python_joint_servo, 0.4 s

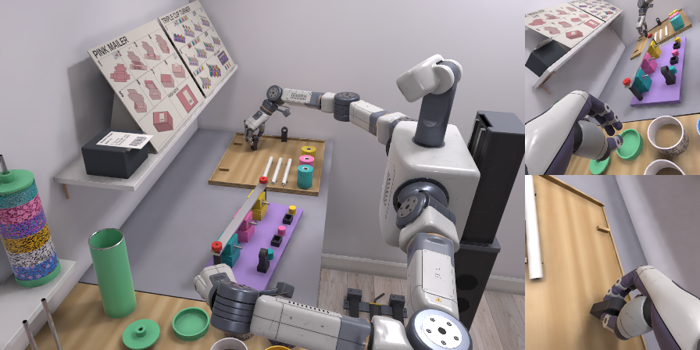R joints 82 60 -86 38 123 -65 -80, 628 -593 53, 12 -13 -98, 71 70 0, 13, tips 15 32 124, 23 60 126, 7 60 125, -10 40 62, -21 40 56. L joints 34 87 -28 90 137 -68 -66, 490 424 172, 17 -29 -94, -47 81 -34, 5, tips 15 -37 124, 24 -57 125, 6 -56 126, -10 -40 66, -22 -39 60. Torso joints 578. Base. Camera 290 1060 861, 15 -85 -50, -98 -18 1
right.servo_j([1.432, 1.054, -1.496, 0.662, 2.147, -1.132, -1.390])
right.gripper.move(0.013)
right.move_thumb(0.015, 0.032, 0.124)
right.move_index(0.023, 0.060, 0.126)
right.move_middle(0.007, 0.060, 0.125)
right.move_ring(-0.010, 0.040, 0.062)
right.move_little(-0.021, 0.040, 0.056)
left.servo_j([0.601, 1.511, -0.487, 1.574, 2.396, -1.185, -1.147])
left.gripper.move(0.005)
left.move_thumb(0.015, -0.037, 0.124)
left.move_index(0.024, -0.057, 0.125)
left.move_middle(0.006, -0.056, 0.126)
left.move_ring(-0.010, -0.040, 0.066)
left.move_little(-0.022, -0.039, 0.060)
torso.move(0.578)
base.move(0.000, 0.000, 0.000)

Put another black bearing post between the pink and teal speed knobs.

right.servo_j([1.594, 1.272, -1.592, 1.058, 2.045, -1.085, -1.110])
right.gripper.move(0.000)
right.move_thumb(0.017, 0.051, 0.117)
right.move_index(0.022, 0.049, 0.122)
right.move_middle(0.006, 0.051, 0.121)
right.move_ring(-0.010, 0.041, 0.058)
right.move_little(-0.021, 0.040, 0.054)
left.servo_j([0.600, 1.511, -0.487, 1.574, 2.398, -1.183, -1.149])
left.move_middle(0.006, -0.056, 0.125)
left.move_ring(-0.010, -0.041, 0.066)
left.move_little(-0.021, -0.039, 0.060)
